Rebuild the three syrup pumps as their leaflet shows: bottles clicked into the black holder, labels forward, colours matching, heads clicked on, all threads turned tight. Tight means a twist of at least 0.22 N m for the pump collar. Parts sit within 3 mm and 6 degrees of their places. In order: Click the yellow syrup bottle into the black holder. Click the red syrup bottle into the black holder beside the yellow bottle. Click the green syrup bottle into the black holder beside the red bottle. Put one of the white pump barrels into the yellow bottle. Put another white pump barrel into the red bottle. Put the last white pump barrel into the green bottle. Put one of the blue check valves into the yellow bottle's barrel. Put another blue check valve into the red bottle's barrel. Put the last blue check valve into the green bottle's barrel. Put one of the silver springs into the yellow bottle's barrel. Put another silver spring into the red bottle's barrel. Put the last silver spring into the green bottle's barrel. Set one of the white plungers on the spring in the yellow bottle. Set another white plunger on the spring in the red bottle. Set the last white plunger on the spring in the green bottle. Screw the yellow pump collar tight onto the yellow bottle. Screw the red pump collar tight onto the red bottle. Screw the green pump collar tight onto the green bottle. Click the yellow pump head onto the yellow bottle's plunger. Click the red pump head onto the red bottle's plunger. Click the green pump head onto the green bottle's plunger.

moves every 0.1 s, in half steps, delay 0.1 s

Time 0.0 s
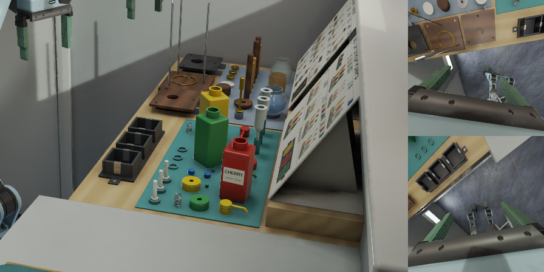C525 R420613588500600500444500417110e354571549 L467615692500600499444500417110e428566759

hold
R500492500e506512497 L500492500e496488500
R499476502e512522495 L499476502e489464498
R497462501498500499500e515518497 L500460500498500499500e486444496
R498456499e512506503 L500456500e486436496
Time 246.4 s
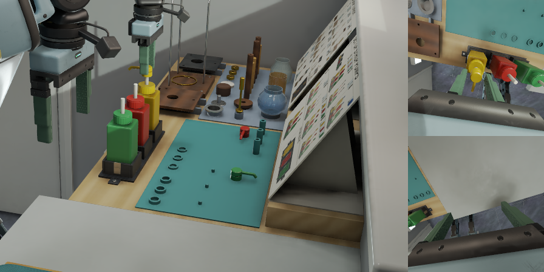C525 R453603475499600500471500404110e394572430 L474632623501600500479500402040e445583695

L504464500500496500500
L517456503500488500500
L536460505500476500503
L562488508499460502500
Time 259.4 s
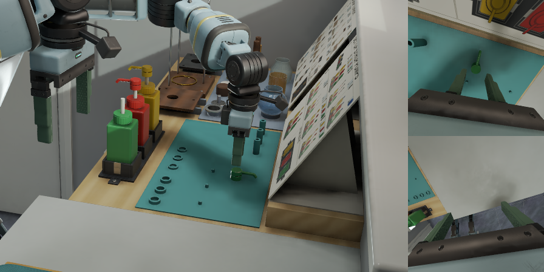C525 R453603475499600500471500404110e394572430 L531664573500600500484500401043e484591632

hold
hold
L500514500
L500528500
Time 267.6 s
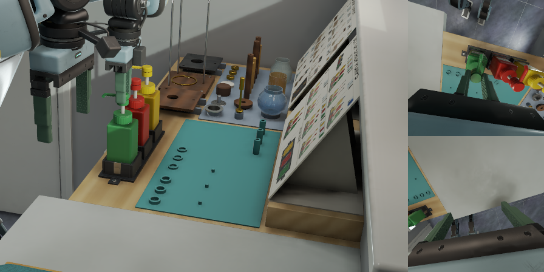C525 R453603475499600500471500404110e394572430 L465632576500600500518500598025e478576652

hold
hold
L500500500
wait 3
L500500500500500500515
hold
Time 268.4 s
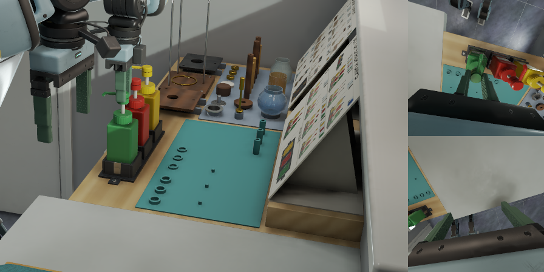C525 R453603475499600500471500404110e394572430 L465632576500600500518500598025e478576652

hold
hold
L500494500
L499482502
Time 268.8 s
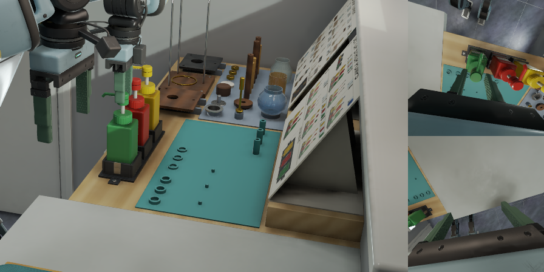C525 R453603475499600500471500404110e394572430 L465632576500600500518500598040e478576652

L499464502
L500442504500500500503
L497426512500500500515
L492422526e479464525
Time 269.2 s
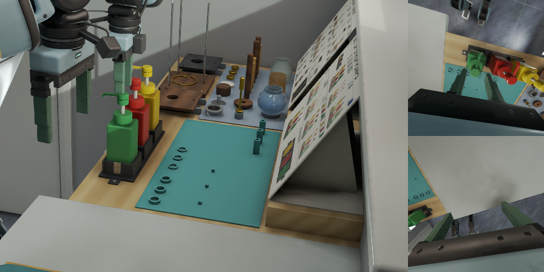C525 R453603475499600500471500404110e394572430 L465622577500600500519500598050e476571654

L489432535500500500525e476468534
L489454540
L489478535
L494498522
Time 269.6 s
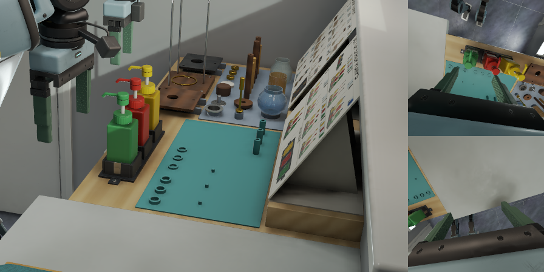C525 R453603475499600500471500404110e394572430 L462610583500600499519501598080e472566660

L497506510
hold
L500502500
hold
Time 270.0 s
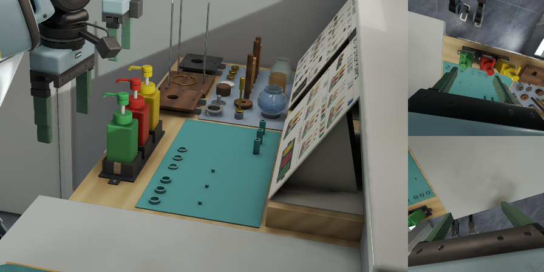C525 R453603475499600500471500404110e394572430 L461610587500600499519500598080e471567663

hold
hold
hold
hold
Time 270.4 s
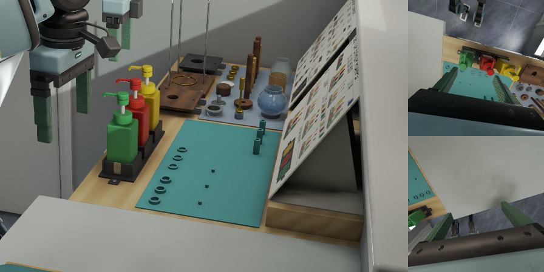C525 R453603475499600500471500404110e394572430 L462610587500600500519500598080e471567663

hold
hold
hold
hold
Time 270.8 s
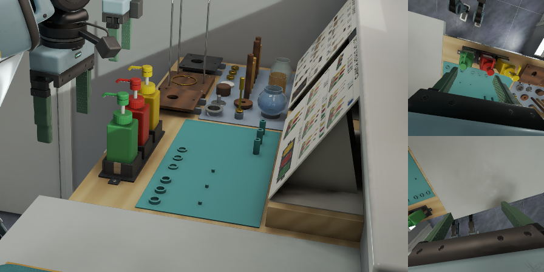C525 R453603475499600500471500404110e394572430 L462610587500600500519500598080e471567663

done
